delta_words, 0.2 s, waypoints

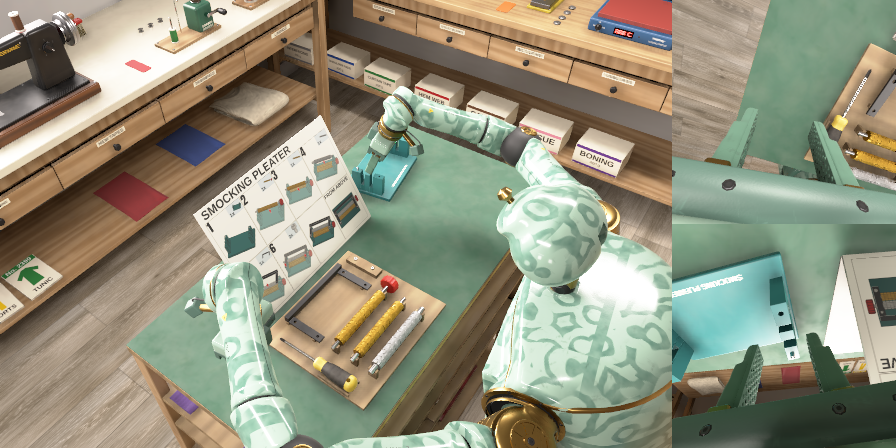R 63 987 1190, -30 94 16, -46 0 -89, 45. L -183 913 561, 0 100 0, 49 0 87, 52. Base. Camera 1097, -3 71 70, 100 4 0

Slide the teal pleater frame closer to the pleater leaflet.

R left 10 down 16 away 2 tipaway 0 L right 0 B500500500
